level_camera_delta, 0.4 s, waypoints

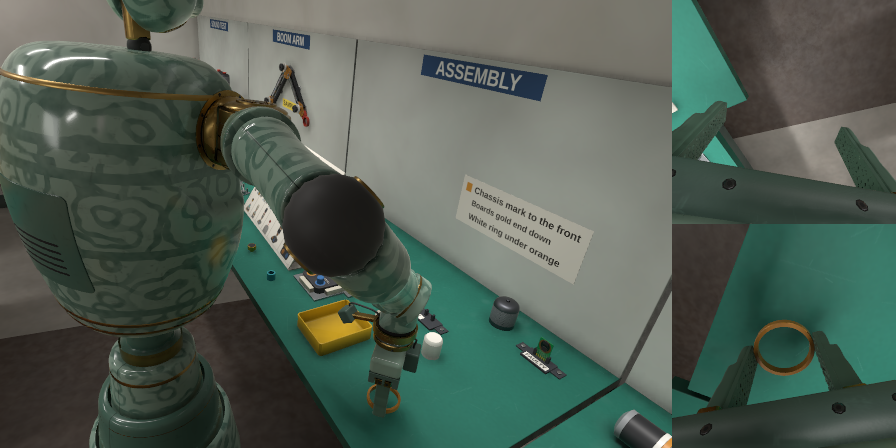R 126 571 524, 0 100 0, 31 0 95, 57. L -489 442 1256, -1 100 0, -99 -1 10, 110. Base. Camera 623, 3 44 90, 100 -8 0

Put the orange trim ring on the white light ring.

R512379581500450500495 L500500500 B500500500
